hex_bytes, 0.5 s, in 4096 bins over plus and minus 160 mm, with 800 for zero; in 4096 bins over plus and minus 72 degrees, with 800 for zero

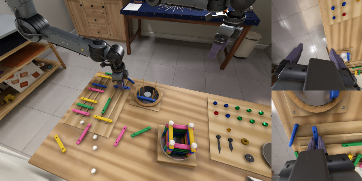R -101 528 486, 0 100 0, -20 0 -98, 13. L 364 336 515, 0 100 0, -71 0 -70, 94. Base. Camera 556, -3 76 65, 100 3 0

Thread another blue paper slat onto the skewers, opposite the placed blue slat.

8EF7F75B68017F481CE5B800800800800800800000800800800
